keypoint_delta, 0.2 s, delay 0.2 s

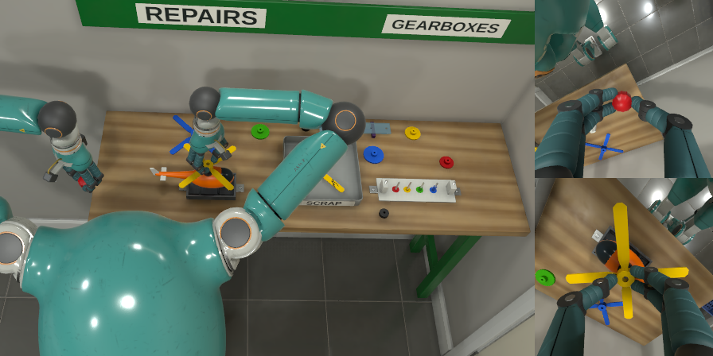R -64 1218 787, 1 100 0, -74 1 -67, 17, tips 0 -17 145, 12 16 146, -12 17 147. L -348 1166 692, 1 100 1, -87 0 50, 17, tips 0 17 144, 12 -16 145, -12 -17 146. Base. Camera 1342, 6 85 52, 100 -7 0

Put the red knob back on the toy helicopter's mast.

R500511500490501489509501511t500511496i500492497m500491497 L500500500513500493487500508t500475488i500520492m500524489 B500500500
